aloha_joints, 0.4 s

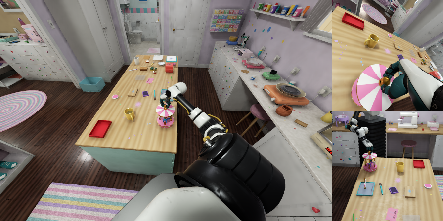R joints 16 43 85 50 -66 -14, 501 -480 202, -1 -1 -100, 99 16 -1, 19, tips 15 28 124, 24 62 125, 7 62 125, -10 41 57, -22 41 51. Torso joints 458. Base. Head -44 47. Camera 48 -58 803, 50 -47 -73, -69 -72 0
[0.272, 0.748, 1.481, 0.866, -1.152, -0.238, 0.20, 0.015, 0.028, 0.124, 0.024, 0.062, 0.125, 0.007, 0.062, 0.125, -0.010, 0.041, 0.057, -0.022, 0.041, 0.051, 0.458, 0.000, 0.000, 0.000, -0.762, 0.813]

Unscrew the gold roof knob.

[0.584, 0.721, 1.070, 1.170, -1.478, -1.123, 0.05, 0.015, 0.042, 0.120, 0.023, 0.056, 0.123, 0.006, 0.054, 0.122, -0.010, 0.044, 0.056, -0.021, 0.041, 0.051, 0.458, 0.000, 0.000, 0.000, -0.761, 0.812]
